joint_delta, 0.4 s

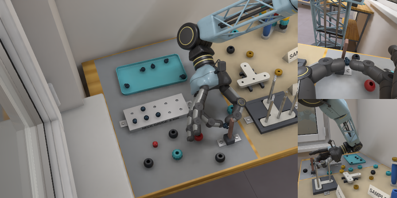R joints 13 72 48 88 -13 101 -58, 502 207 843, -94 -5 -34, -11 98 15, 7, tips 0 -17 158, 30 95 176, 0 14 161, -30 95 176. Torso joints 448. Base. Camera -47 462 1715, 62 -6 -78, -19 -98 -8

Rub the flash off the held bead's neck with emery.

R506471512511519514508493t500510494i500500500m500485492r500499500 B500500500
